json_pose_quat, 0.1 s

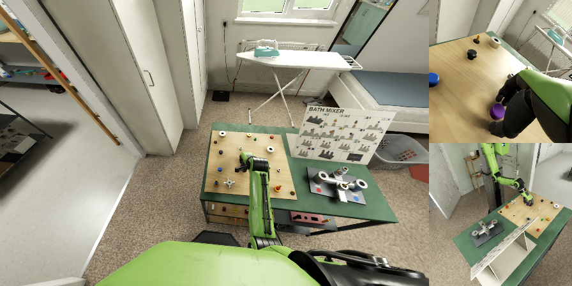R 516 -120 24, 0 0 -100, 99 10 0, 39, tips 15 19 124, 23 74 125, 6 74 125, -10 40 66. Base. Camera 124 6 734, 60 5 -80, 9 -100 0
{"arm": {"position": [0.516, -0.120, 0.024], "rotation": [0.001, -0.670, -0.742, 0.001], "gripper": 0.039, "thumb": [0.015, 0.019, 0.124], "index": [0.023, 0.074, 0.125], "middle": [0.006, 0.074, 0.125], "ring": [-0.010, 0.040, 0.066]}, "base": [0.000, 0.000, 0.000]}

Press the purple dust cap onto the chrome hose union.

{"arm": {"position": [0.516, -0.120, 0.023], "rotation": [-0.001, -0.671, -0.742, 0.001], "thumb": [0.015, 0.021, 0.124], "index": [0.023, 0.072, 0.125], "middle": [0.006, 0.072, 0.125]}}
